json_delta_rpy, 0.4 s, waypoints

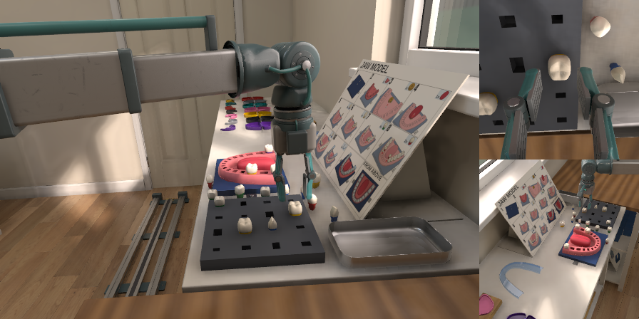R 294 -666 68, 0 -2 -100, 0 -100 2, 35. Base. Camera -227 -573 338, 93 1 -36, -1 -100 -6

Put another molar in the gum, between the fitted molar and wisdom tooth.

{"arm": {"position": {"x": -0.4, "y": -0.3, "z": -26.2}, "rotation": {"roll": 0.7, "pitch": 0.6, "yaw": 0.1}, "grip": 0.37}}
